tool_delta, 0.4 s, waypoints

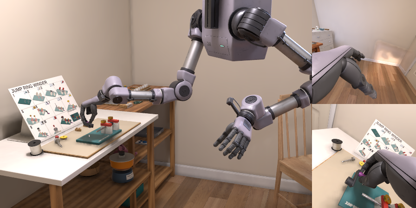R -331 502 1716, -17 98 -1, -91 -16 38, 9, tips 15 35 124, 21 58 125, 5 58 125, -12 41 57, -27 39 53. L 212 454 1223, -71 69 -17, -7 17 98, 96, tips 15 12 123, 26 -105 124, 5 -106 125, -16 -106 122, -40 -102 103. Base. Camera 619, 0 24 97, 100 2 0

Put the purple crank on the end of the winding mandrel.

R385503477485506500491t503525489i499485494m500488494r500500500l500501498 L500500500 B500500500
